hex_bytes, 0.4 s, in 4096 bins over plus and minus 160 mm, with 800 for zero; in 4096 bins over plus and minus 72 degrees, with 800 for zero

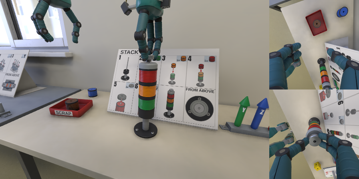R 36 7 312, 0 100 0, 50 0 87, 21, tips 0 -19 145, 12 18 146, -12 18 146. L -238 -44 400, 0 100 1, 58 0 82, 63, tips 0 41 145, 12 -40 146, -12 -39 146. Base. Head 17 19. Camera 254, 0 32 95, 100 0 0

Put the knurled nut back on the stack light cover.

810801801804806DB3F3C8008008008008008008008008008008008008008008007F8800800800800800800800800800800800800800800
